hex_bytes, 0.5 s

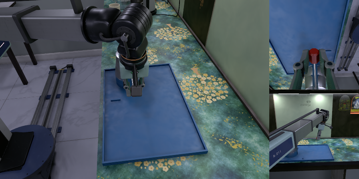R -17 395 451, -3 98 21, -99 0 -11, 21. Camera 574, -2 66 75, 100 4 0

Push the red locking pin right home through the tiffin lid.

7DF7FD81F800800800FFC
